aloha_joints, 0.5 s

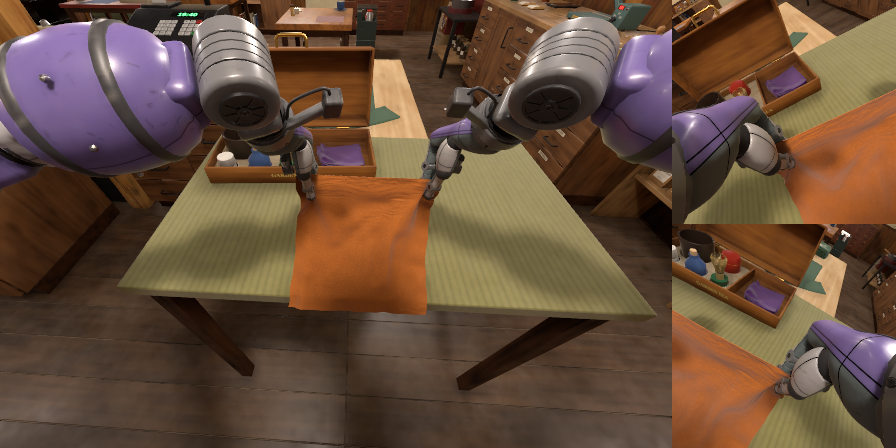R joints 133 53 -99 114 74 -64 66, 531 -136 155, -12 17 -98, 99 7 -11, 0, tips 12 39 125, 23 46 124, 6 50 126, -10 43 55. L joints 118 40 -80 116 63 -84 82, 518 63 155, -11 -17 -98, -99 -6 12, 0, tips 15 -39 125, 24 -49 125, 6 -47 125, -10 -43 55. Torso joints 363. Base. Head 3 48. Camera 184 4 441, 67 3 -74, 5 -100 0
[2.056, 0.705, -1.402, 2.022, 1.097, -1.464, 1.430, 0.00, 0.015, -0.039, 0.125, 0.024, -0.049, 0.125, 0.006, -0.047, 0.125, -0.010, -0.043, 0.055, 2.319, 0.930, -1.729, 1.993, 1.291, -1.123, 1.151, 0.00, 0.012, 0.039, 0.125, 0.023, 0.046, 0.124, 0.006, 0.050, 0.126, -0.010, 0.043, 0.055, 0.363, 0.000, 0.000, 0.000, 0.047, 0.837]

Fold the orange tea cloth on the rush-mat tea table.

[1.943, 0.658, -1.461, 1.837, 0.787, -1.252, 1.379, 0.00, 0.016, -0.056, 0.119, 0.022, -0.041, 0.122, 0.005, -0.040, 0.122, -0.011, -0.042, 0.056, 2.171, 0.832, -1.758, 1.796, 0.996, -0.896, 1.198, 0.00, 0.016, 0.057, 0.118, 0.021, 0.041, 0.122, 0.006, 0.042, 0.122, -0.010, 0.043, 0.056, 0.368, 0.000, 0.000, 0.000, 0.047, 0.837]
